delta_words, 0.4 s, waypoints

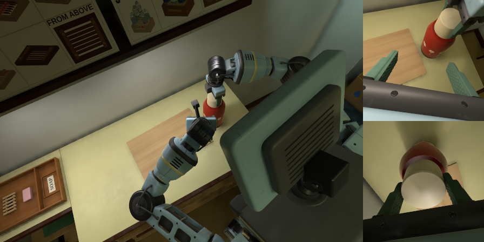R 75 832 573, 0 100 0, 32 0 -95, 69. L 5 764 425, 3 75 66, 100 0 -5, 90. Base. Camera 1853, -9 87 48, 99 10 0

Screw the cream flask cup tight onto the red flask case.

R up 1 ccw 1 open 19 L away 1 B500500500
